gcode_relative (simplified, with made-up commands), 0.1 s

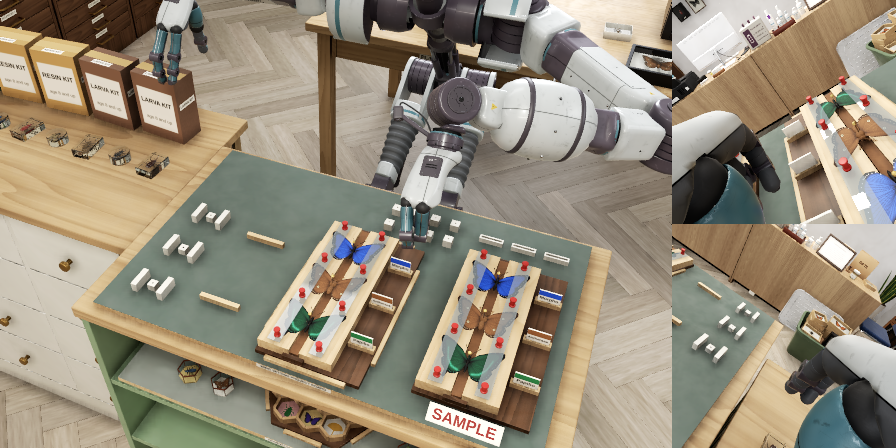R 540 -429 233, 0 0 -100, 100 0 0, 119, tips 21 -14 152, 30 130 154, 6 130 155. L 759 170 108, 13 1 -99, -99 -7 -13, 27, tips 24 -25 133, 25 -91 135, 9 -54 93. Base. Camera 1681 392 988, -69 -28 -67, -38 93 0

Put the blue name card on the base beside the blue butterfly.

T2 G91 G1 X-12.1 Y7.5 Z1.2 A0.0 B0.0 C-0.9 S27.0
